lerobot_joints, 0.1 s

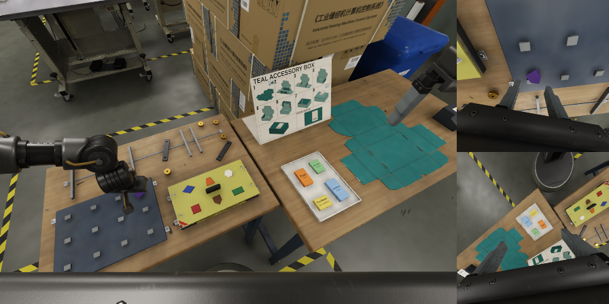R joints -14 141 27 128 -58 39 158, 383 -361 485, 0 0 -100, 0 100 0, 110. L joints 70 46 -109 112 -64 -42 157, 441 342 58, 26 15 -95, -10 99 13, 48. Torso joints 865. Base. Head 0 54. Camera 122 1 743, 58 0 -81, 0 -100 0
{"right_j1.pos": -14.0, "right_j2.pos": 140.8, "right_j3.pos": 26.7, "right_j4.pos": 127.6, "right_j5.pos": -57.9, "right_j6.pos": 39.2, "right_j7.pos": 158.2, "right_grip.pos": 100, "left_j1.pos": 70.3, "left_j2.pos": 46.1, "left_j3.pos": -109.2, "left_j4.pos": 111.6, "left_j5.pos": -63.9, "left_j6.pos": -42.0, "left_j7.pos": 157.4, "left_grip.pos": 44, "t1.pos": 864.9, "forward.pos": 0.0, "left.pos": 0.0, "turn_left.pos": 0.0, "pan.pos": -0.1, "tilt.pos": 54.4}

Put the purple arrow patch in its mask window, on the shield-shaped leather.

{"right_j1.pos": -14.0, "right_j2.pos": 140.8, "right_j3.pos": 26.6, "right_j4.pos": 127.5, "right_j5.pos": -58.0, "right_j6.pos": 39.2, "right_j7.pos": 158.1, "right_grip.pos": 100, "left_j1.pos": 68.7, "left_j2.pos": 46.0, "left_j3.pos": -109.1, "left_j4.pos": 109.7, "left_j5.pos": -61.6, "left_j6.pos": -42.9, "left_j7.pos": 155.8, "left_grip.pos": 44, "t1.pos": 864.9, "forward.pos": 0.0, "left.pos": 0.0, "turn_left.pos": 0.0, "pan.pos": -0.1, "tilt.pos": 54.4}
